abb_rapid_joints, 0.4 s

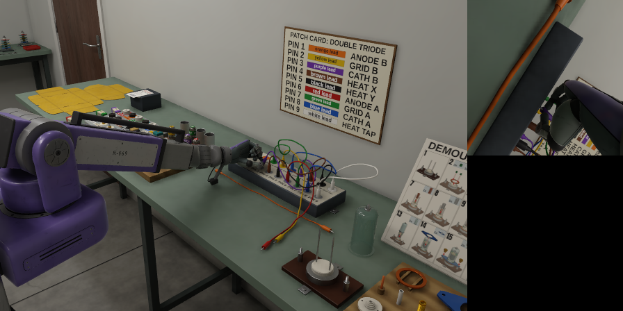R joints -5 65 119 -113 -35 38, 777 -84 65, 42 -89 -17, 91 42 0, 0, tips 18 37 104, 19 59 104, 7 33 78, -8 30 69, -17 31 62. Torso joints 714. Base. Camera -299 -803 708, 70 56 -43, 63 -78 1
MoveAbsJ [-4.7,65.5,119.5,-112.7,-35.0,38.1], vmax, fine, tool0;
g_MoveTo 0.0;
Set_thumb [18.4,36.8,103.5];
Set_index [18.8,59.1,103.7];
Set_middle [6.8,33.0,77.7];
Set_ring [-7.8,29.5,69.3];
Set_little [-17.5,30.5,62.0];
Set_torso [714.2];
Set_base [0.0,0.0,0.0];

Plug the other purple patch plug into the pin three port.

MoveAbsJ [-4.7,65.4,119.7,-112.7,-35.0,38.2], vmax, fine, tool0;
g_MoveTo 0.1;
Set_thumb [18.8,39.2,102.4];
Set_index [19.8,55.1,101.7];
Set_middle [6.7,33.2,77.2];
Set_ring [-8.0,29.3,68.0];
Set_little [-17.0,30.7,62.9];
